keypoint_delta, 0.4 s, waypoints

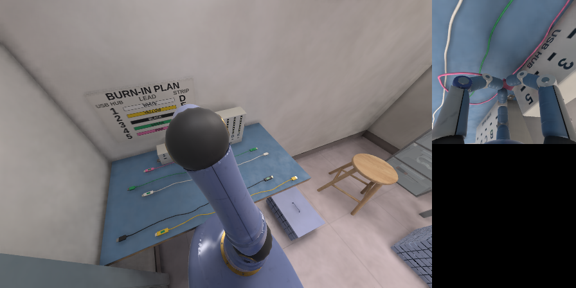R -103 594 470, -8 97 21, -35 -23 91, 10, tips 0 -10 131, 14 5 134, -13 5 133. Base. Camera 1419, 0 73 69, 100 0 0

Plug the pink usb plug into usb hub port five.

R501501502492498509499502491t500502499i490497494m508498495
